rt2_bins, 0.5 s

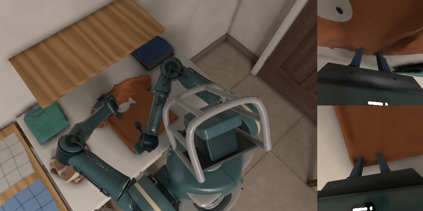R 289 68 797, 30 0 -95, 0 -100 0, 40. L 599 85 799, 61 0 -79, -1 100 0, 40. Base. Camera 4 227 1891, 32 -30 -90, -67 -74 1

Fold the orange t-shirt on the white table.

0 128 128 128 128 128 128 163 129 127 125 129 128 128 163 128 128 128
